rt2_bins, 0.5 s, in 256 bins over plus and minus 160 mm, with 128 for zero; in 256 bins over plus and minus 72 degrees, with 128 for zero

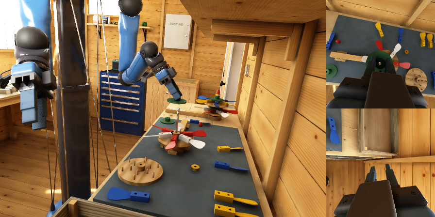R 505 -370 255, 64 -23 -73, 52 -57 64, 30. L 444 196 237, 53 31 -79, 50 -87 0, 29. Base. Camera 1003 -512 432, -64 72 -27, 73 68 8

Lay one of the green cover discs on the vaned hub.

0 128 128 128 128 128 128 174 157 103 133 128 128 105 255 128 128 128
